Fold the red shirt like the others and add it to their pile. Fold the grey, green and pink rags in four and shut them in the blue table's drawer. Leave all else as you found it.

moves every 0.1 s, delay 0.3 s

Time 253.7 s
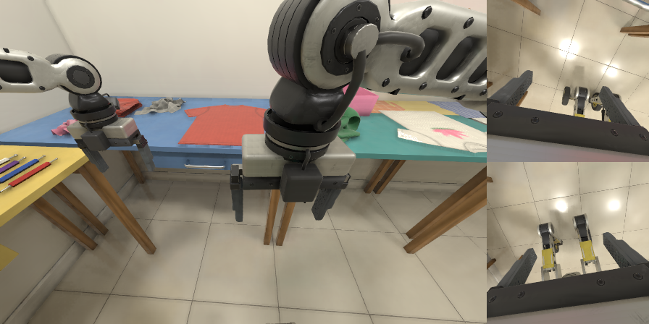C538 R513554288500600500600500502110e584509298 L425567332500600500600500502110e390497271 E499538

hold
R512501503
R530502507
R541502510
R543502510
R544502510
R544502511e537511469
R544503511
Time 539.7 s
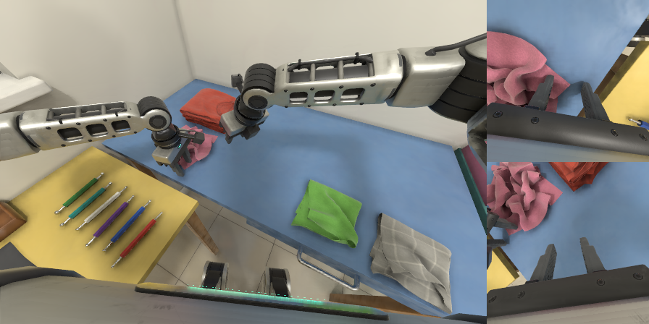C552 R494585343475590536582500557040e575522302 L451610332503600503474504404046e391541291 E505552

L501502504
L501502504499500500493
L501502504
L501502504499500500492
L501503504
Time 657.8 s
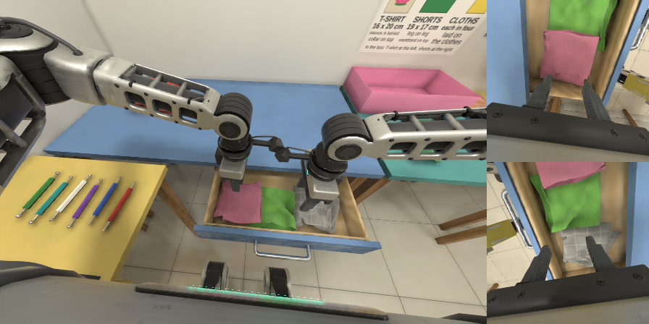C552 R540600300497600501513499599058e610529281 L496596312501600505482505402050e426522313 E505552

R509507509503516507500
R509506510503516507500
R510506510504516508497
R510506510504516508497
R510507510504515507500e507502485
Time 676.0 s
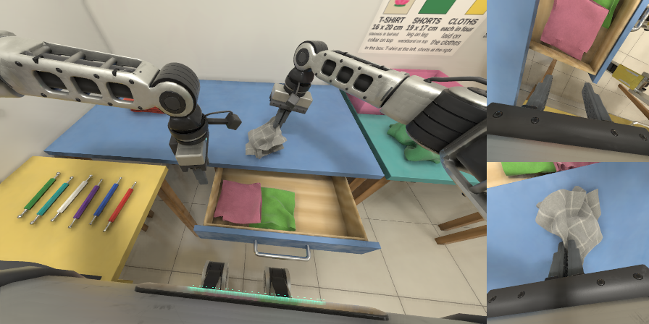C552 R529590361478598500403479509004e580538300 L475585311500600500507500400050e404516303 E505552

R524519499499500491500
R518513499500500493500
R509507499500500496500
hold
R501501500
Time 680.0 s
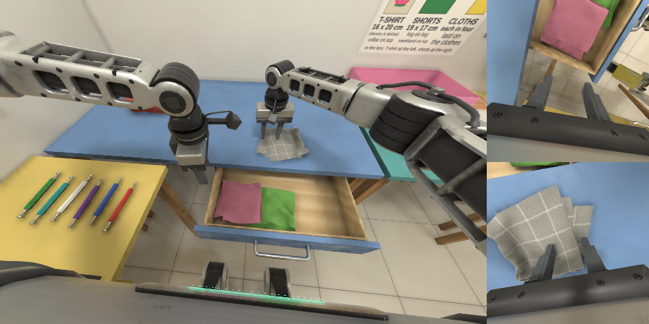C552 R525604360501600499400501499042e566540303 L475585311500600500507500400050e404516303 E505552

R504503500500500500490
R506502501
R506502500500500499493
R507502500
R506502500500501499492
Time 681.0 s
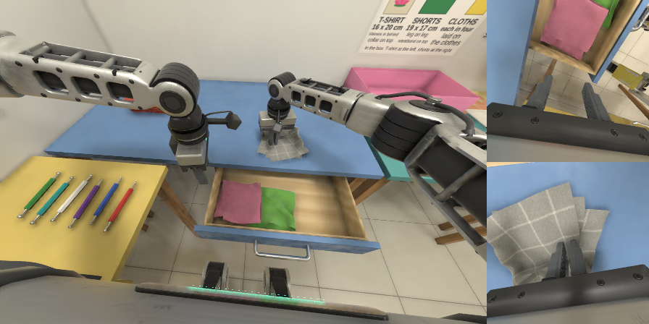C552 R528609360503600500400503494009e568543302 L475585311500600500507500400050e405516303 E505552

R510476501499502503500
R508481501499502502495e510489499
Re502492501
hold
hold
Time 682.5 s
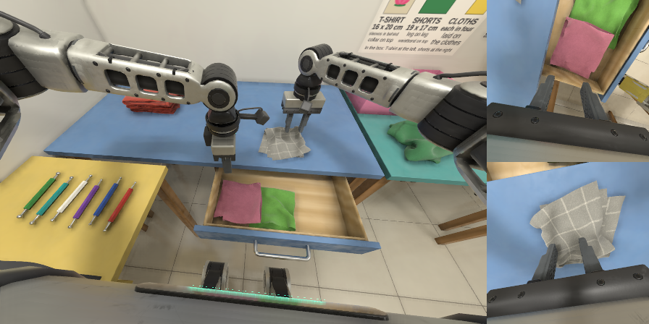C552 R544593360500600499400500502036e582535299 L489589321500600502501502400044e420519311 E505552

R530494498499503500500 L536510522502503500500
R530495497500503500500 L536511521501503500500
R526497497500504500500e515495491 L535512518501503499500
R522499497500505500500 L533515515501503499497
R519500497500505500500 L533517514501502499500
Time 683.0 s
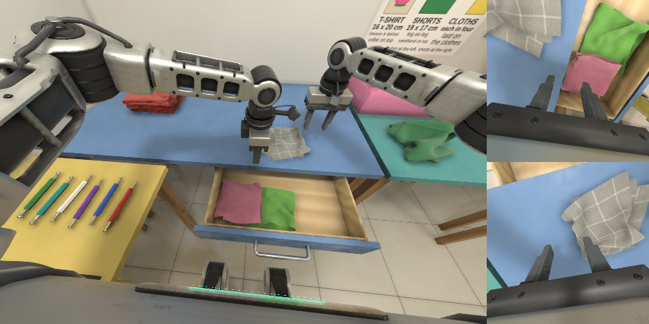C552 R562589358500600498400500509050e592533294 L512595334500600505494505400044e441523315 E505552

R518500497500504500500 L531515513501502499500
R511500498 L519509508
R503500499 L506503503
hold
hold
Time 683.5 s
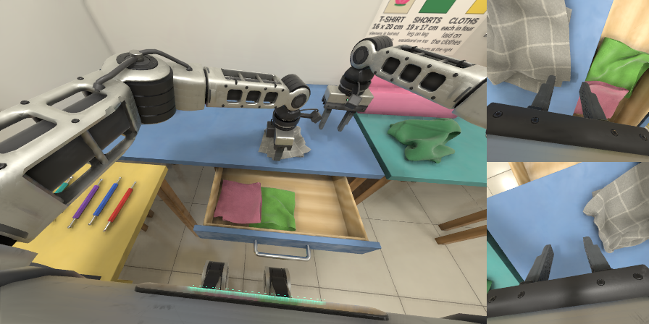C552 R573588357499600499401499517050e599532290 L529602341501600505490505401041e461531313 E505552

hold
hold
L498512503500500500503
L497522505
L498520503e503508498
L499511501500500500490
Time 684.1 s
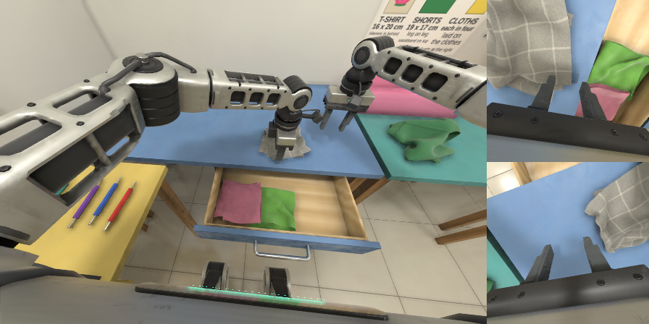C552 R573589357499600499401500516050e599532290 L529602342501600506490506401041e463532313 E505552

L500505502501500500500
L500504504501500500491
L500503505501500500500
L500503505502500500490
L500503506503500500500
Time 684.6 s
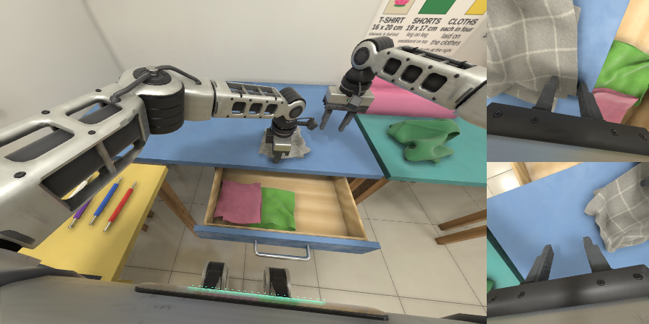C551 R573589357499600499401500516050e599532290 L529610344501600506490506401034e465535312 E505552

L500503505503500500492
L500503506502500500492
L500504507501500500495
L500504504500500500495
L499503502
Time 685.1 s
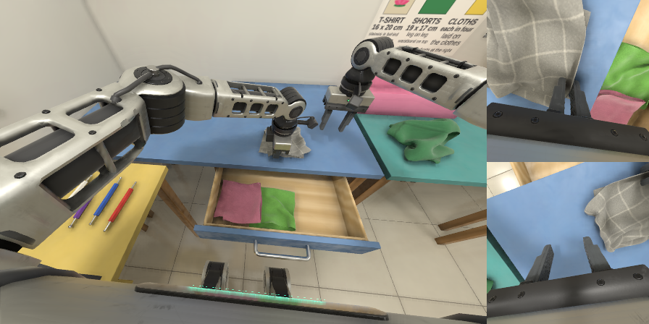C551 R573589357499600499401500516050e599532290 L529609347502599511490511401010e465535312 E505552

L503489503496500500500
L507474506493500500500
L506478504
L502492501498500500500
L500499500
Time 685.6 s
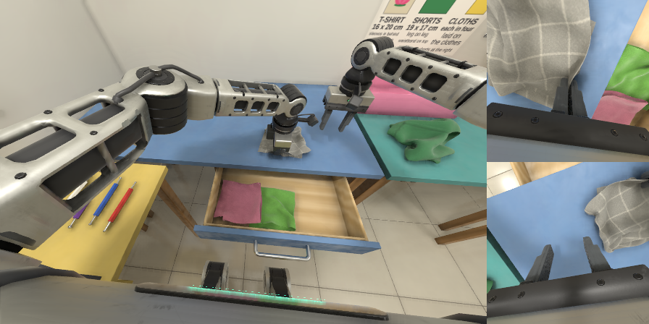C552 R573589357499600499401500516050e599532290 L530607349502600510490510401003e467535311 E505552

hold
hold
hold
hold
L500500499
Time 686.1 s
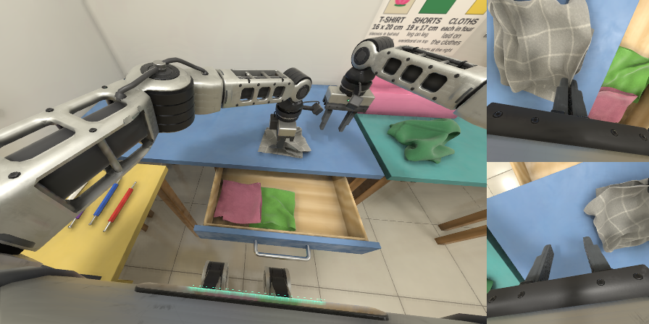C552 R573589357499600499401500516050e599532290 L531602350502600505490505401003e469533311 E505552

hold
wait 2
L509485501500502500500
L518471502500504500500
L521467501500505500500
L518471501500504500500
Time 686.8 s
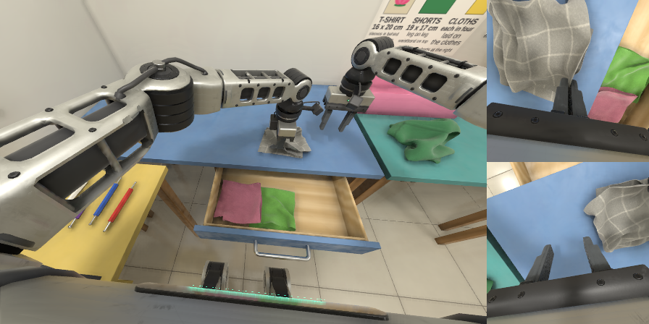C552 R573589357499600499401500516050e599532290 L532601349502600505490505401003e469533311 E505552

L511482501
L504494500500501500500
L500500500
hold
L499501501
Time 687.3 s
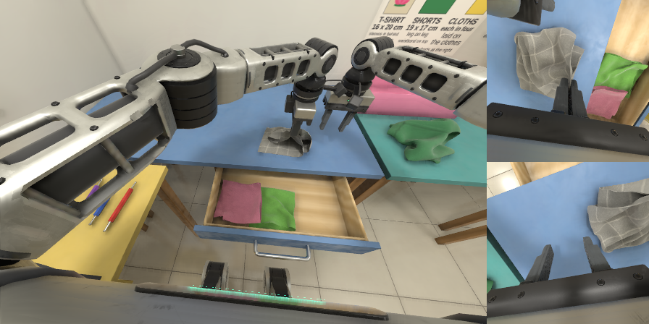C552 R573589357499600499401500516050e599532290 L540587350502600505483505402003e480528306 E505552

L492504506500501500500
L484508512500502500500
L481510515500502500500
L481511514500502500500e488502505
L477518514500503500500
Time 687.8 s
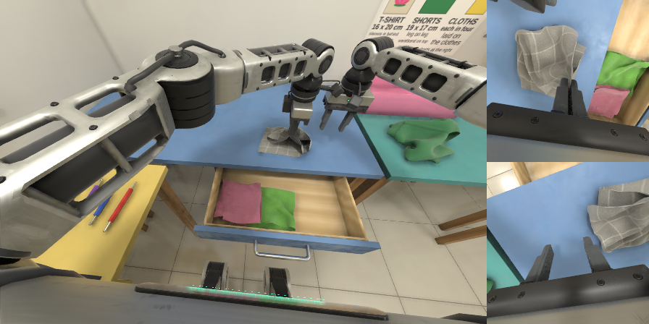C552 R573589357499600499401499516050e599532290 L539588351502600505482505402003e479528307 E505552

L474525512500504500500
L478529503500503500500
L485528495
L491524489
L496518488
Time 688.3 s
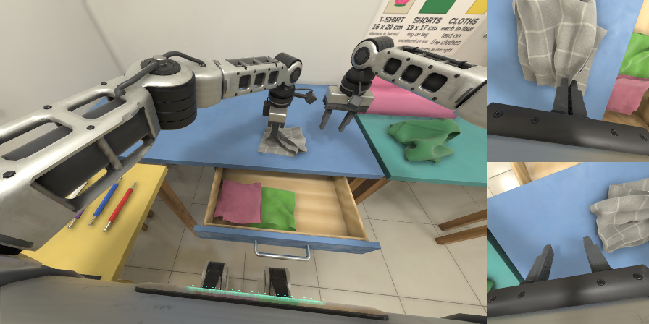C552 R573589357499600499401500516050e599532290 L526598359503600505477505403003e471532310 E505552

L499509492
hold
hold
hold
L498503498497500501500
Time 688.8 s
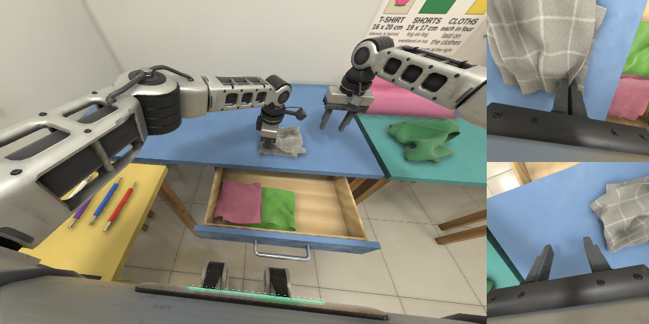C552 R573589357499600499401500516050e599532290 L522608354503600505476506403003e463536312 E505552

L497505496495500502517
L497504493495500502500
L497502491496500501533
L497500491
L497498492499499500508
L499486497500497498500e490488504
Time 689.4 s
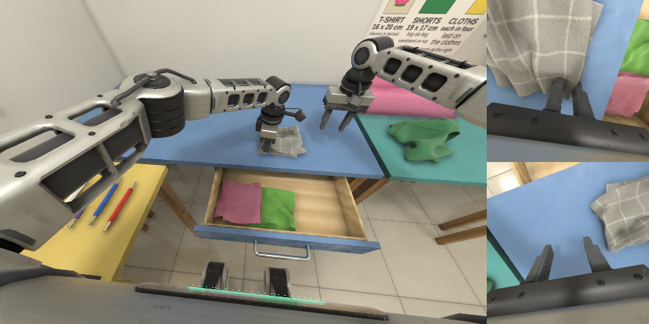C552 R573589357499600499401500516050e599532290 L521609353501600500476500403020e464537312 E505552

L500476504501494495510
L500481510500491493500
L500492515500489492510
L501499517500489491500
L501499517499489491509
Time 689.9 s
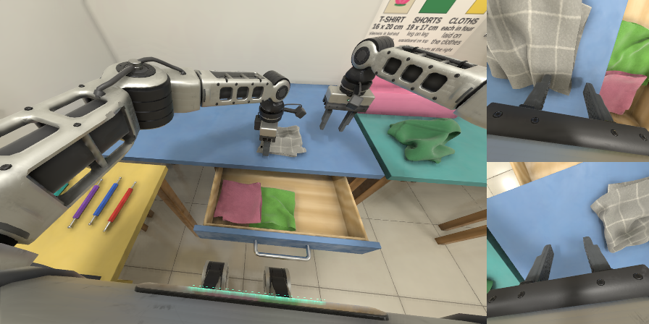C552 R573589357499600499401499516050e599532290 L521603350504600499481500402054e458533314 E505552

L500499518499488491500
L500499517500489492500
L500500510500494496500
L501500503500498499500
L501500500
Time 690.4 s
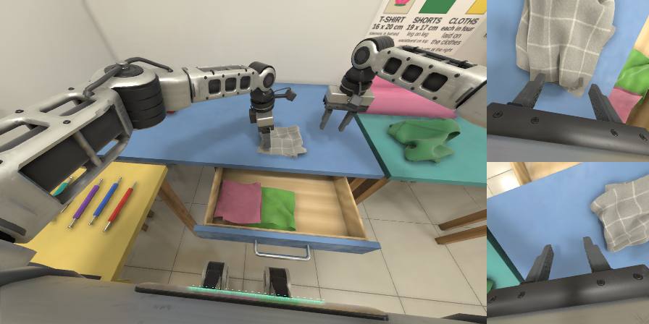C552 R573589357499600499401500516050e599532290 L521601359520598500502500400073e455535314 E505552

hold
L500502500500499500500
L501512501499493499500
L502522502498488499500
L502522502499491500500
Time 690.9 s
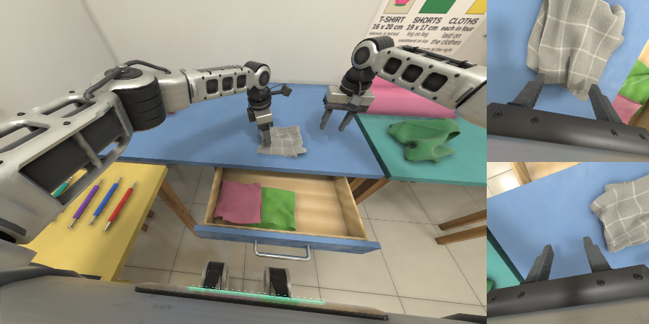C552 R573589357499600499401500516050e599532290 L521601362524597502508500400073e454536314 E505552

L501515501
L500506500
L499504500500500500510
L500504502500502500500
L500504504499504500509
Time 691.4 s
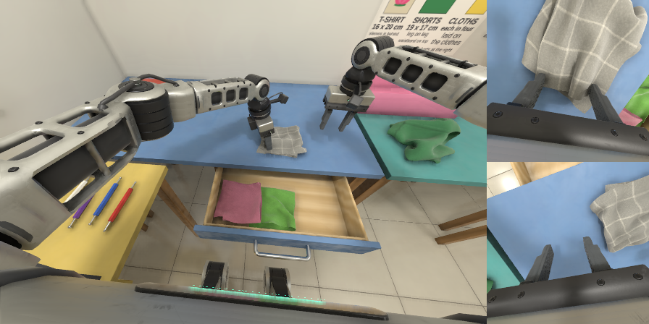C551 R573588357499600499401500516050e599532290 L522609363524597503520498402073e457540313 E505552

L500504505499505500500
L501504504500505500508
L501504504500505500500
L501504504499505500509
L501504505499505501500
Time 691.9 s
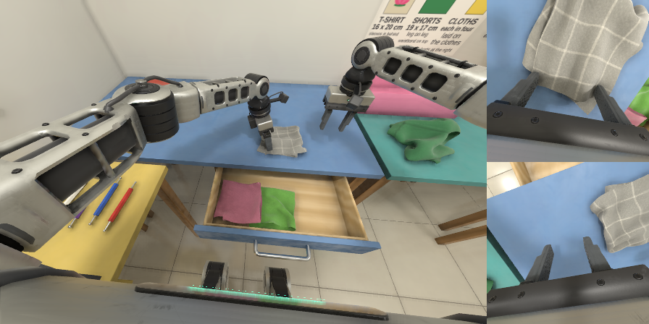C551 R573589357499600499401500516050e599532290 L522609365525597503515499401100e459541313 E505552

L501502504499505501500
L501488502
L498474499499501500490
L484472495500501501484e464481512
R500500500 L470480489500500503478e449481511
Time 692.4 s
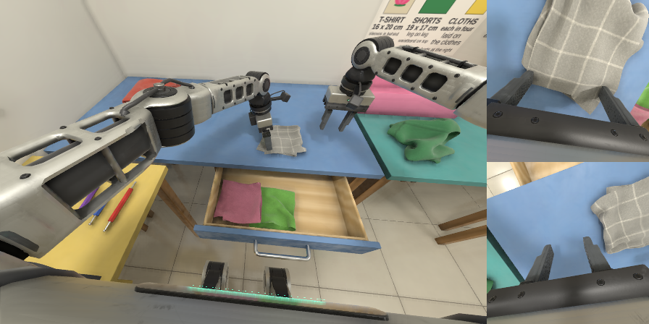C552 R573589357499600499401500516050e599532290 L523608367524597500507498400109e467541310 E505552

L462485486500499504500e446483507
L459484484500499504484e448484503
L457483484500500505500e452485499
L456483484500500505500e456483497
L467487488
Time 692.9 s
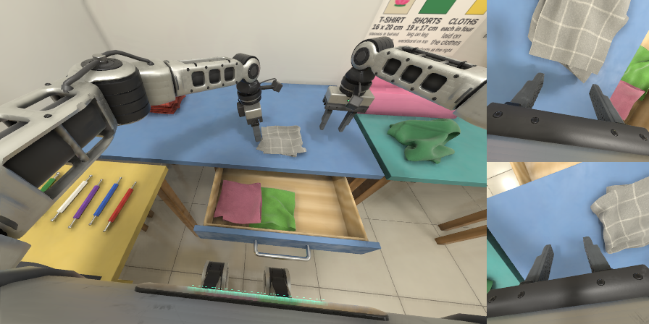C552 R573589357499600499401499516050e599532290 L510596362520598501507500400062e448533315 E505552

L485494494499500501500
L497500498499500501500
hold
R500500500500500500503
R492503503
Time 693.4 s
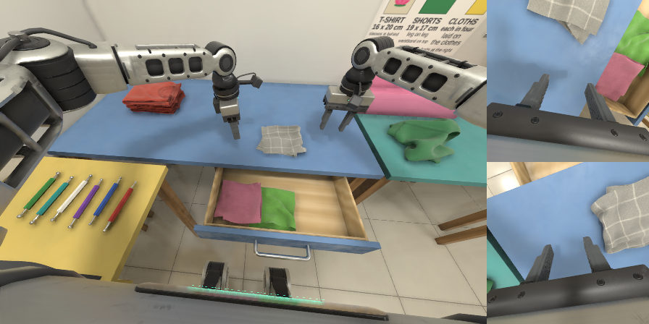C552 R573589357499600499401500516050e599532290 L495590357515599501507500400060e429526314 E505552

R479508507500499500500
R471511510500498501500
R469511511500497501500
R471516511501497501500
R472525510501496502500
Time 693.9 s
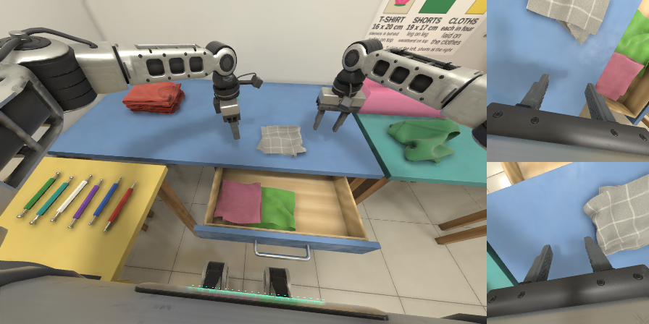C552 R567591359499600498401499515053e596533292 L494590356514599501507500400060e429526314 E505552

R480523507501497502500
hold
R499501501
hold
hold
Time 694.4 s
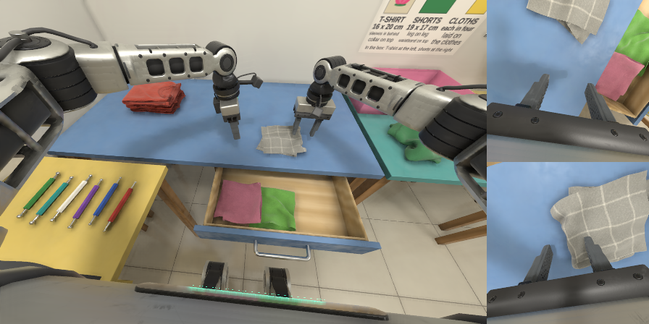C552 R554600363496600499401497510053e584539298 L494590356514599501507500400060e429526314 E505552

R499509501
R499522503
R499525503
R500517502500500500488
R498508500
R495503500501500501479
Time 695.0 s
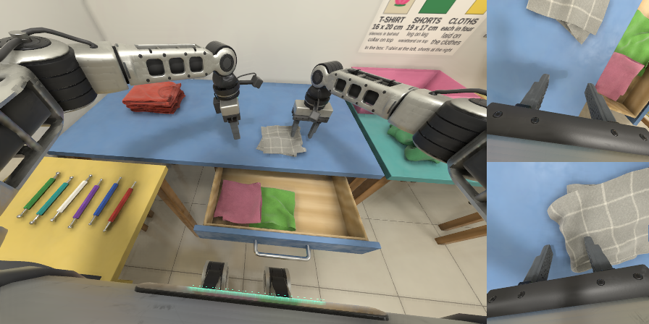C552 R554605364496600499401496510053e582541298 L494590357514599501507500400060e429526314 E505552

R493503500500500502500e498498501
R493503500500500502488
R492503500500500502500
R493503500500500502492
R492503500500500502492
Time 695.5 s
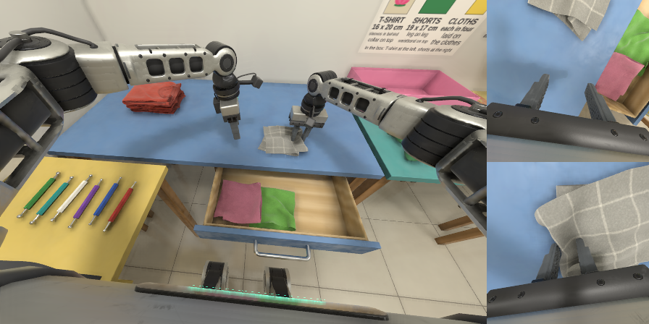C552 R552610365494600500401494510028e580543299 L494590357514599501507500400060e429526314 E505552

R493503500
R494502499
L500500501
R502498499499499498500
R506491499498499495500
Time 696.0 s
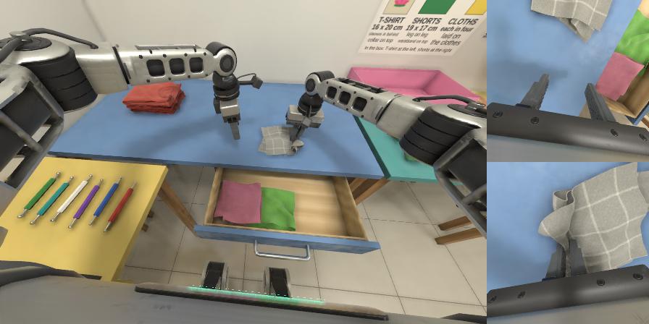C552 R548609366491600501401491510009e579543299 L494590357514599501507500400060e429526314 E505552

R507490500498500495495
R504494500
hold
hold
hold
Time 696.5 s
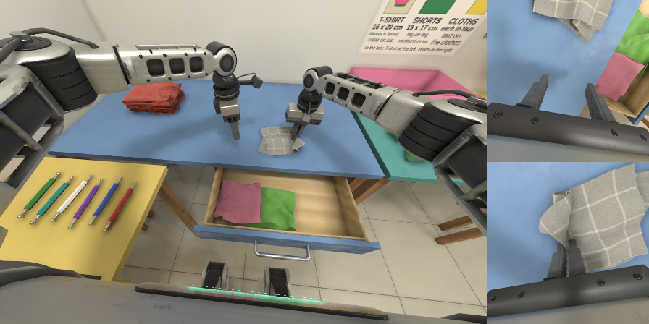C552 R549606365496600499401496510004e578541300 L494590357514599501507500400060e429526314 E505552

hold
R517500499500502500500
R535499497500504500500
R545499495500505501500
R546500493500505500500
R544501489500509500500
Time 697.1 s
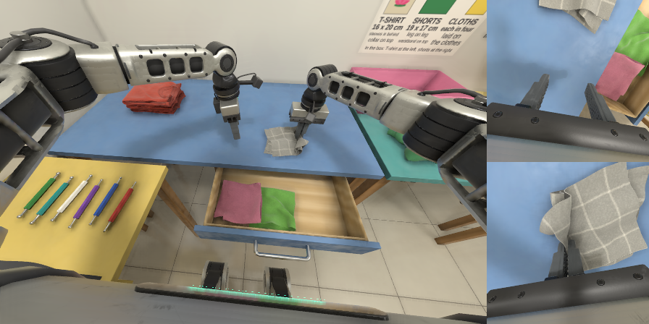C552 R555606365497600498401497512004e580541299 L495590357514599501507500400060e429526314 E505552

R538500484500514500500e532497481
R525500484500515500500e526495484
R512500488500513500500e517497488
R505500489500513500500
R505500489500513500500
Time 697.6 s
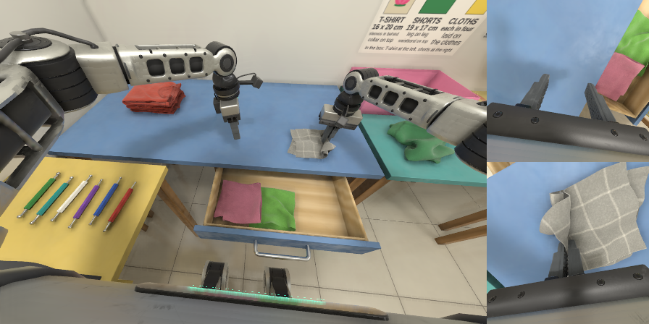C552 R577606359496600500404496529004e596540291 L494590357514599501507500400060e429526314 E505552

R505500489499513500500
R504500489499513500500
R501500490500513500500
R499501491500514500500
R497501491500514500500
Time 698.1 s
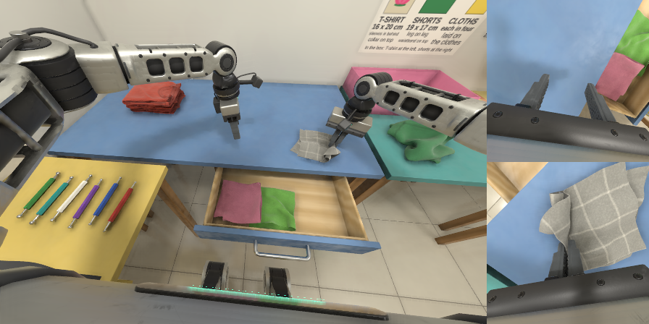C552 R580606352496600500415497552004e604539285 L494590357514599501507500400060e429526314 E505552

R496500491500514500500
R496500491500513500500
R497500491499513500500
R496500491499514501500
R496500491500514500500
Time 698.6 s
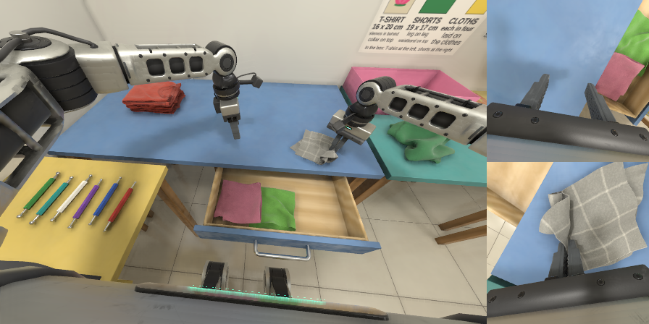C552 R579606347497600502431496572004e608540281 L494590357514599501507500400060e429526314 E505552

R495500492500514500500
R494500492500514500500
R494500492500513500500
R494500492500513500500
R493500492500514500500
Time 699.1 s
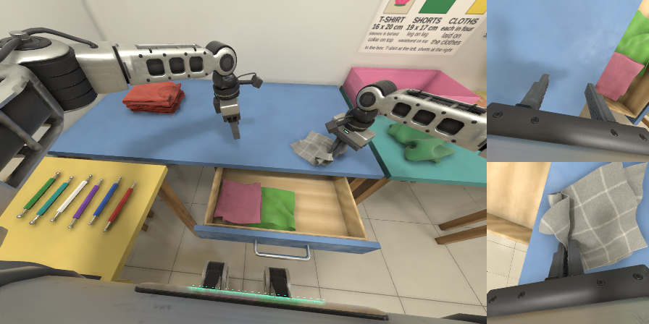C552 R577606343497600502452497588004e610540278 L494590357514599501507500400060e429526314 E505552

R493500492500514500500
R494500492500514500500e502498498
R494500491500514500500e502498498
R492500488500515501500e503498497
R490500485500516501500e504500495
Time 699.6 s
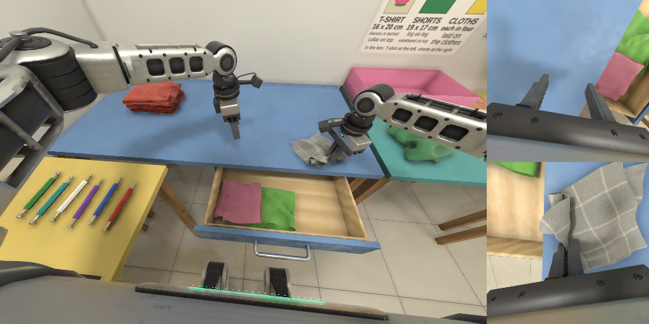C552 R574606339498600503473496596004e612541276 L494590357514599501507500400060e429526314 E505552

R489500483500517500500
R490500484499516500500
R494501490499510500500
hold
R500500499
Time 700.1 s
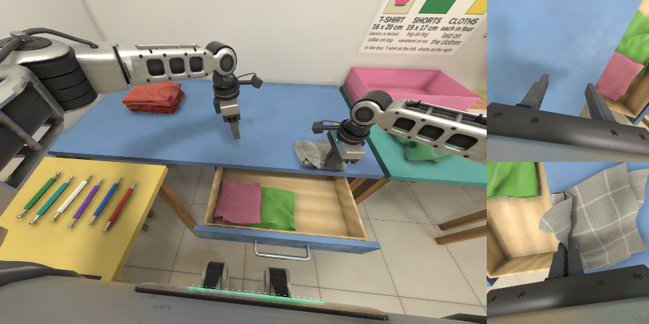C552 R568606331499600504506496600004e614540273 L494590357514599501507500400060e429526314 E505552

hold
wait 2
R496499480500499500500
R492498459
R492504450500499500500
R494512452
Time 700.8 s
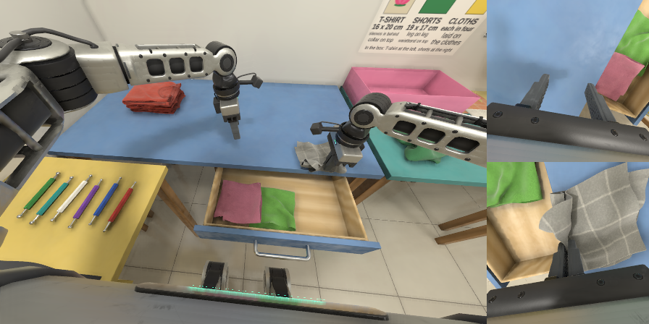C552 R567606329499600503511497599004e614541273 L494590357514599501507500400060e429526314 E505552

R495522458
R496530465
R497535471
R498536477
R498535482499500500500e499510497
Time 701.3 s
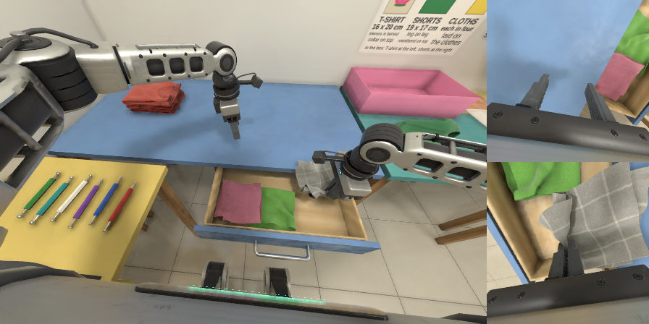C552 R564610306499600504510496599004e621542261 L494590357514599501507500400060e429526314 E505552

R499530487e497508501
R500518494499500500500
R500506498
hold
hold
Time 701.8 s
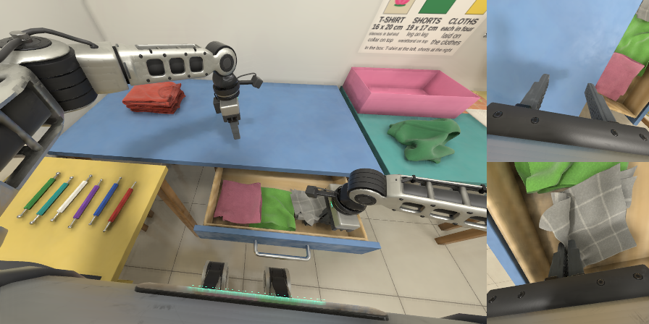C552 R562629294499600502510498600004e621548258 L494590357514599501507500400060e429526314 E505552

hold
R503506502
R505512504
R504513503
R502509502500500499516
R503508497499500499500
